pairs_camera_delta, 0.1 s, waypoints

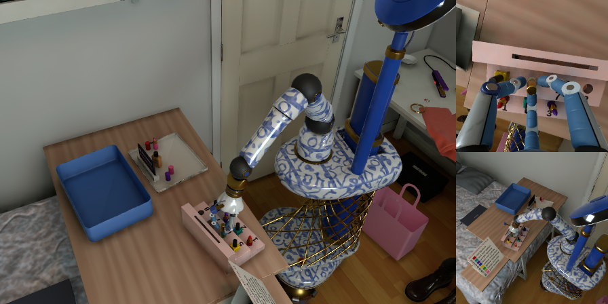R -16 263 1483, -23 84 48, -31 -53 79, 24, tips 0 -20 147, 18 10 147, -17 10 146. Base. Camera 1326, 2 -72 -69

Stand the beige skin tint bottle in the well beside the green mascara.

position x=+1 y=-24 z=-22 rotation rx=-0.3 ry=+0.3 rz=+0.0 grip=+1 thumb thumb_x=+0 thumb_y=+0 thumb_z=+0 index index_x=+0 index_y=+0 index_z=+0 middle middle_x=+1 middle_y=-1 middle_z=-1 | base forward=+0 left=+0 turn_left=+0.0
